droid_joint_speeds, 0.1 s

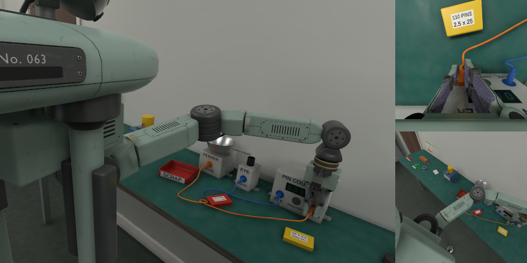R joints 21 103 91 67 78 93 108, 588 -516 56, -1 0 -100, 27 96 -1, 12. Torso joints 575. Base. Camera -141 -387 472, 89 33 -31, 38 -92 11

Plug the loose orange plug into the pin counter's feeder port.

[0.03, 0.00, 0.02, -0.09, 0.05, -0.02, 0.08, 1.00, 0.000, -0.003, 0.001, 0.00]
